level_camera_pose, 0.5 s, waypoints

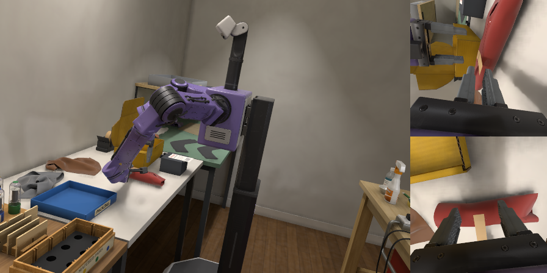R -222 466 1430, 0 100 0, 99 0 -17, 66. L -246 484 1311, 4 29 96, -5 96 -29, 17. Base. Camera 554, 4 22 98, 99 -17 0
R445616608500600500599500483066 L439621578504529596495596471017 B500500500

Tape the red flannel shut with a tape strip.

R445617608500600500599500483066 L439624584506529595495596471017
